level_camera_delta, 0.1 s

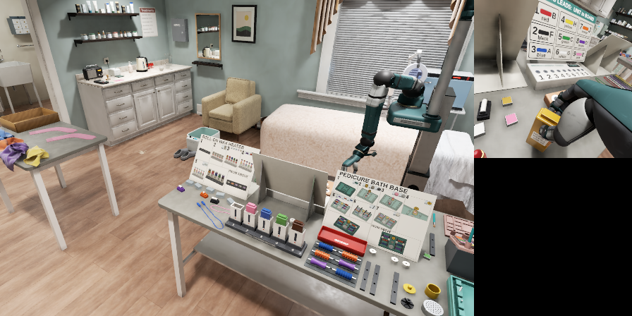R 665 850 1384, 5 94 -35, -99 0 -13, 19, tips 15 29 124, 21 63 125, 4 63 125. Base. Camera 958, 1 46 89, 100 -1 0

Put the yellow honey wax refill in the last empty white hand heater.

R500488503500500500485t502517495i499489497m500494498
